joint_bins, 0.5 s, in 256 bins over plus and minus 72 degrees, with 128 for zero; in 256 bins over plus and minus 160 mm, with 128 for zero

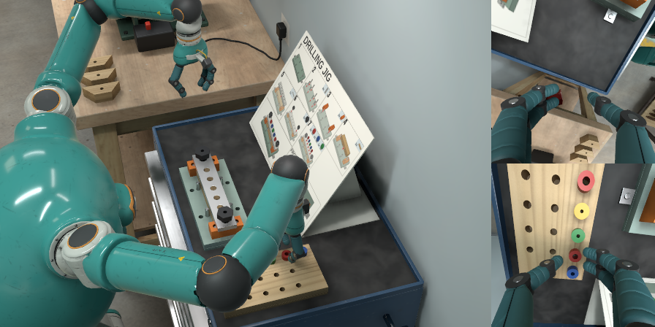R joints 127 84 -95 110 -68 84 135, 459 -261 58, 1 3 -100, -8 100 3, 29, tips 0 -24 146, 12 23 147, -12 23 146. L joints 114 85 -65 110 -67 103 -111, 429 269 125, 0 1 -100, -97 -23 0, 42, tips 0 30 146, 12 -29 146, -12 -29 147. Torso joints 430. Base. Camera 9 -1226 1313, 25 68 -69, 93 -36 -2

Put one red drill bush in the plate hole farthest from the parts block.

126 127 127 129 126 125 128 59 128 128 128 128 128 128 128 128 128 128 128 128 128 128 128 128 85 128 128 128 128 128 128 128 128 128 128 128 128 128
